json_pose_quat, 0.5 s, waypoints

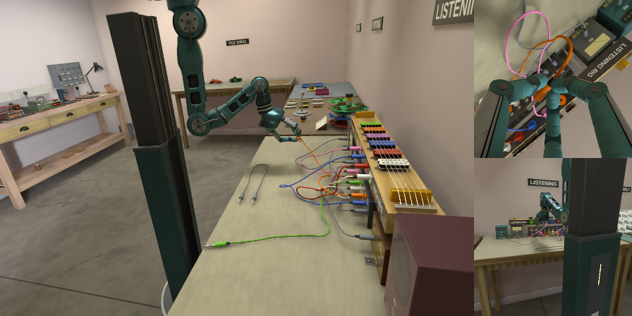R 428 40 156, 76 8 -64, 62 20 76, 6, tips 0 -17 153, 6 3 148, -9 5 149. Base. Camera 345 -1006 505, -14 91 -38, 99 11 -10
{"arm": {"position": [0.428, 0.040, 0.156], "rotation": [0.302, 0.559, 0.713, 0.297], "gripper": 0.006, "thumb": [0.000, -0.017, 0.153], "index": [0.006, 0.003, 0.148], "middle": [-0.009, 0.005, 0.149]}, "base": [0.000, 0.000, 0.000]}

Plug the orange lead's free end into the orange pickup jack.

{"arm": {"position": [0.454, 0.018, 0.168], "rotation": [0.313, 0.259, 0.903, 0.143], "gripper": 0.000, "thumb": [0.000, 0.004, 0.142], "index": [-0.010, -0.006, 0.137], "middle": [0.009, -0.005, 0.137]}}
